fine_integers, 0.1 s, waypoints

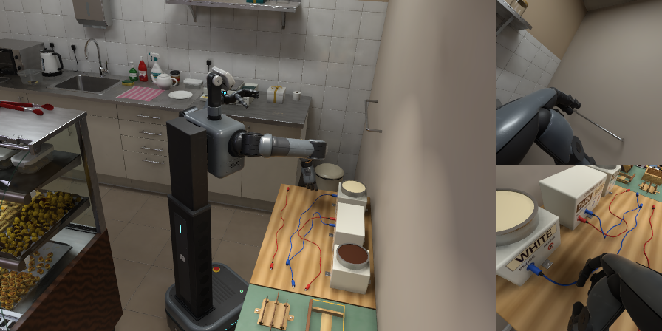R 564 -249 80, 49 -2 -87, -69 -62 -37, 13, tips 17 26 107, 26 67 109, 6 44 75, -13 40 67. L 549 270 443, 30 -93 -22, -89 -19 -42, 96, tips 17 13 122, 29 -106 123, 6 -107 125, -18 -107 121. Base. Camera -1001 -1312 1254, 61 62 -49, 73 -68 3
56385,-24924,8024,-25678,12508,-6862,1325,1689,2579,10746,2578,6696,10907,560,4413,7468,-1309,4016,6694,54852,27019,44273,14056,-16105,15653,9600,1685,1262,12196,2906,-10595,12350,560,-10687,12460,-1799,-10704,12098,0,0,0

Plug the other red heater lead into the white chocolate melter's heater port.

54155,-21456,8024,-28190,7175,-6091,1313,1669,2590,10819,2579,6743,10901,560,4417,7436,-1317,4016,6705,54849,27044,44258,14057,-16107,15652,9600,1684,1261,12196,2905,-10594,12350,560,-10686,12460,-1800,-10705,12098,-7,0,-2
